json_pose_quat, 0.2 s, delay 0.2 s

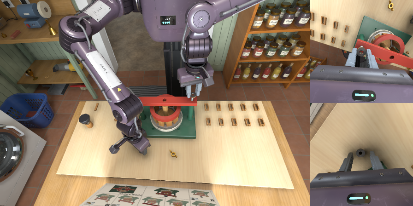R 559 -161 40, 0 0 -100, -62 -79 0, 44. L 405 60 223, 0 0 -100, 25 -97 0, 25. Base. Camera 832 -1 728, -60 -13 -79, -7 99 -11
{"right": {"position": [0.559, -0.161, 0.040], "rotation": [0.001, 0.945, -0.328, 0.000], "gripper": 0.044}, "left": {"position": [0.405, 0.060, 0.223], "rotation": [0.002, -0.992, -0.127, -0.001], "gripper": 0.025}, "base": [0.000, 0.000, 0.000]}

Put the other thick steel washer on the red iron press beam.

{"right": {"position": [0.560, -0.160, 0.040], "rotation": [0.001, 0.944, -0.329, 0.001]}, "left": {"position": [0.405, 0.059, 0.219], "rotation": [0.000, -0.992, -0.127, -0.001], "gripper": 0.000}}
